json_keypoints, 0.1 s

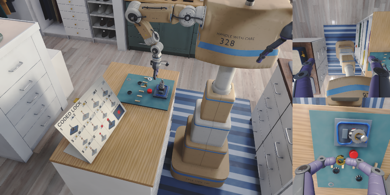R -27 -452 116, 0 -1 -100, 100 -2 0, 19, tips 0 -19 130, 0 16 131. L 396 83 616, 1 0 -100, 0 -100 0, 126, tips 0 75 146, 0 -74 147. Base. Camera 1119 -258 1062, -69 -16 -70, -22 98 -1
{"right": {"points": [-26.4, -450.9, 235.6, -46.0, -451.1, 115.6, -7.1, -451.9, 115.5], "thumb": [0.0, -19.4, 130.3], "index": [0.0, 16.0, 130.8]}, "left": {"points": [394.4, 82.5, 736.0, 395.8, 9.5, 615.9, 396.1, 155.6, 616.0], "thumb": [0.0, 74.5, 146.0], "index": [0.0, -74.1, 146.5]}, "base": [0.0, 0.0, 0.000]}

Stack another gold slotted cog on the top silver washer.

{"right": {"points": [-12.8, -433.2, 258.7, -30.4, -438.6, 138.8, 4.1, -427.9, 138.6], "thumb": [0.0, -18.1, 129.8], "index": [0.0, 14.3, 130.4]}, "left": {"points": [394.7, 82.3, 735.9, 396.0, 9.3, 615.9, 396.3, 155.4, 616.0]}}
